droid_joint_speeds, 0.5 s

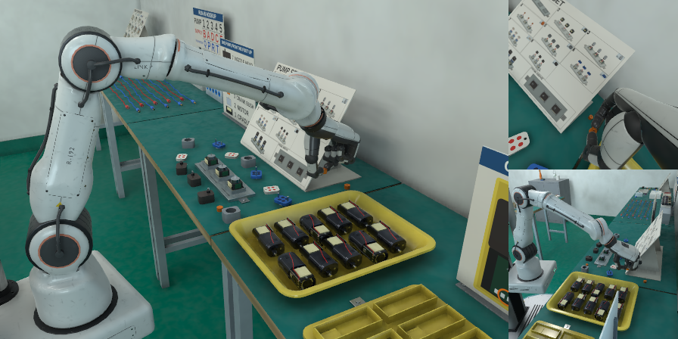R joints 21 12 99 21 41 -53, 685 -144 75, 7 6 -100, 100 3 7, 2, tips 25 50 154, 26 83 156, 9 63 91, -14 60 82, -31 59 74. Torso joints 308. Base. Camera -145 -846 585, 59 69 -42, 76 -65 -2

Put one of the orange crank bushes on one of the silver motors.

[-0.45, -0.43, 0.46, -0.65, -0.28, 1.18, 1.00, 0.001, 0.003, 0.000, 0.001, -0.003, -0.002, 0.000, 0.002, -0.004, 0.000, 0.003, -0.001, 0.000, 0.000, 0.000, 0.000, 0.000, 0.000, 0.000]
